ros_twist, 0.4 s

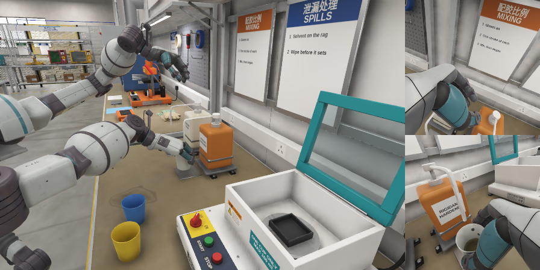R 675 529 86, 7 65 -76, 99 -11 -1, 59, tips 21 17 153, 30 97 155, 6 97 155. L 623 639 402, 67 -15 -72, -18 -98 4, 22, tips 22 -35 154, 30 -78 155, 6 -76 155. Camera 1091 -210 521, -37 85 -37, 92 40 0

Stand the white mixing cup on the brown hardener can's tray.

right_twist: {linear: {x: 0.029, y: 0.024, z: -0.034}, angular: {x: 0.01, y: 0.01, z: -0.03}}
right_gripper: {position: 0.044}
right_thumb: {thumb_x: 0.000, thumb_y: 0.000, thumb_z: 0.000}
right_index: {index_x: 0.000, index_y: 0.000, index_z: 0.000}
right_middle: {middle_x: 0.000, middle_y: 0.000, middle_z: 0.000}
left_twist: {linear: {x: 0.092, y: -0.002, z: -0.048}, angular: {x: 0.04, y: 0.03, z: -0.05}}
left_gripper: {position: 0.014}
left_thumb: {thumb_x: 0.000, thumb_y: -0.004, thumb_z: -0.002}
left_index: {index_x: 0.000, index_y: 0.004, index_z: -0.001}
left_middle: {middle_x: 0.000, middle_y: 0.000, middle_z: 0.000}
